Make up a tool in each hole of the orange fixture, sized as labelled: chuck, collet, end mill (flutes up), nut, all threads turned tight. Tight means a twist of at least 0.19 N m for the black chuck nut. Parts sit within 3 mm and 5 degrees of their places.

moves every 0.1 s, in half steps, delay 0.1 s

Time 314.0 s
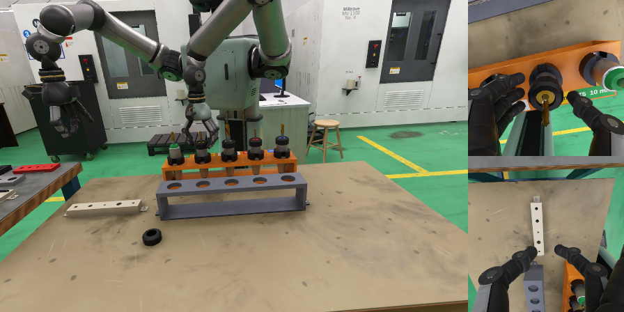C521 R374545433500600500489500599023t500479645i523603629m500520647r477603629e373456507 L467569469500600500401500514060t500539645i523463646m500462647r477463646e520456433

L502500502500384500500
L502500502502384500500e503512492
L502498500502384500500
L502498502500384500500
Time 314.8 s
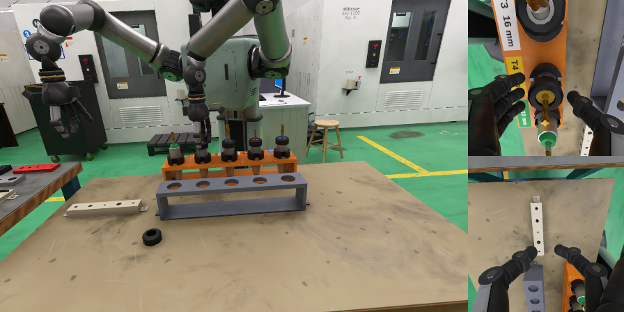C521 R374546433500600500489500599023t500479645i523603629m500520647r477603629e373456507 L467569469500600500504500400060t500539645i523463646m500462647r477463646e520461429

L502498500500386500500e501510494
L502498502500384500500
L502498502500384500500
L502500502500384500500e503510492
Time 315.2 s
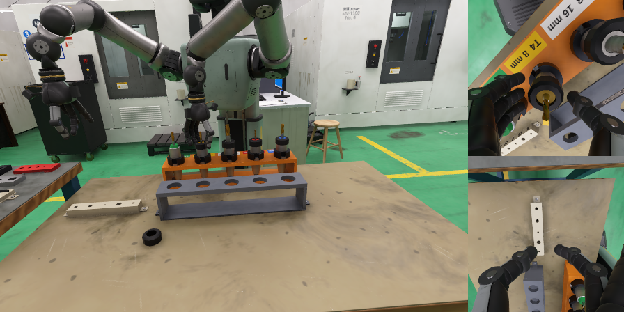C521 R374545432500600500489500599023t500479645i523603629m500520647r477603629e373456507 L467569469500600500579500439060t500539645i523463646m500462647r477463646e520464428

L502500500500384500500
L502500502500392500500
L502498502500434502500
hold
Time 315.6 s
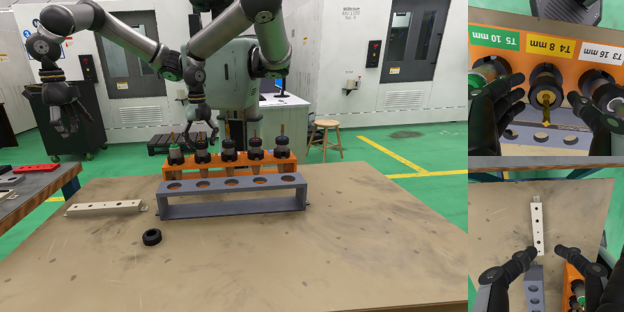C521 R374545433500600500489500599023t500479645i523603629m500520647r477603629e373456507 L467569469500600500599500511060t500539645i523463646m500462647r477463646e520467427

L502498502500496500500
L502500502
hold
Lt500498500i500502500m500502500r500501500
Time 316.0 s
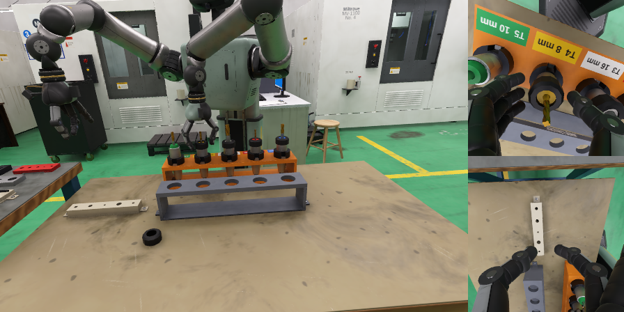C521 R374545433500600500489500599023t500479645i523603629m500520647r477603629e373456507 L467569469500600500595500531060t500539645i523463646m500462647r477463646e520467426

L502498502500502500500t500495500i500505500m500505500r500505500
Lm500505500
Lt500495500i500505500m500505500r500505500
Lt500495500i500505500m500505500r500505500
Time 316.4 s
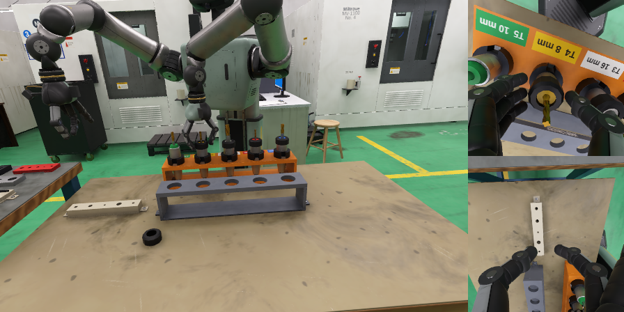C521 R374545433500600500489500599023t500479645i523603629m500520647r477603629e373456507 L467569469500600500595500530052t500536645i523467646m500466647r477467646e520467426

Lt500495500i500505500m500505500r500505500
L502500500500502500500i500501500m500502500r500501500
L502500500500506500500t500490498i500504499m500505499r500503499e502494502
L502498502500516500500t500484496i500507499m500509498r500506499
